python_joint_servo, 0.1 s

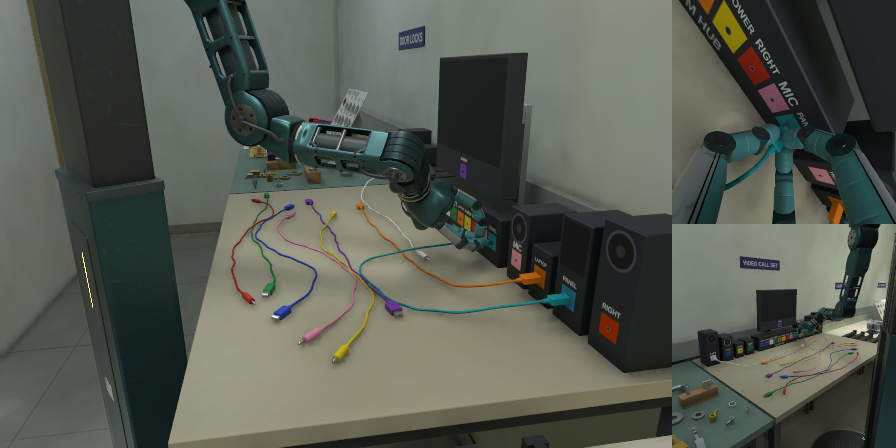R joints 61 9 75 45 -83 6, 421 -330 907, 70 -39 -59, -16 -90 40, 8, tips 0 -14 152, 6 3 148, -14 8 152. Torso joints 825. Base. Camera -306 -850 1210, 58 75 -30, 79 -62 -3
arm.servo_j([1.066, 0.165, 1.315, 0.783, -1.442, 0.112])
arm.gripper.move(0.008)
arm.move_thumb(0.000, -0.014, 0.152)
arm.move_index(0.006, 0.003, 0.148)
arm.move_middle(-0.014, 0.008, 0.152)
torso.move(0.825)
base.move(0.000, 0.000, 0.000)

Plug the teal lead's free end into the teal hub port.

arm.servo_j([1.063, 0.169, 1.308, 0.785, -1.436, 0.111])
arm.gripper.move(0.000)
arm.move_thumb(0.000, -0.004, 0.147)
arm.move_index(0.001, 0.000, 0.145)
arm.move_middle(-0.001, 0.001, 0.145)
